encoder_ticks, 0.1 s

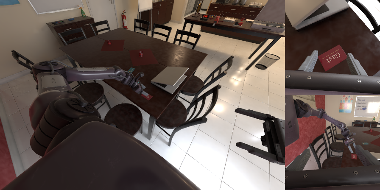R joints 37 67 -32 110 -52 61 -137, 405 -121 337, -23 97 -7, 97 23 10, 110. L joints 36 83 -60 101 -31 6 -113, 521 362 67, 53 -37 -76, -58 -82 0, 70. Torso joints 692. Camera 114 50 638, 49 41 -77, 64 -77 0
2466,2810,1688,3302,1452,2746,488,110,2460,2994,1368,3192,1700,2114,767,70,692

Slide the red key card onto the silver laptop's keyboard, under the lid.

2466,2810,1688,3302,1452,2746,488,110,2454,2963,1363,3165,1707,2106,750,50,692
